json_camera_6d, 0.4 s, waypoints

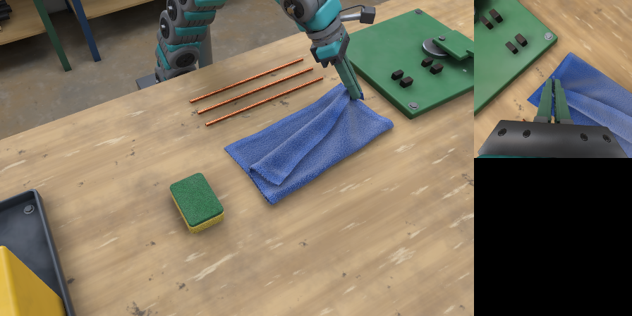R 250 -141 836, 53 67 53, -36 74 -57, 4. Camera 1514, -2 -62 -78
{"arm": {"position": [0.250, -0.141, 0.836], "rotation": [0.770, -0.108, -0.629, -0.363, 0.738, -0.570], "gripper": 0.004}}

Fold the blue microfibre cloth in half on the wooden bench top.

{"arm": {"position": [0.249, -0.144, 0.821], "rotation": [0.743, -0.133, -0.656, -0.371, 0.733, -0.570], "gripper": 0.055}}
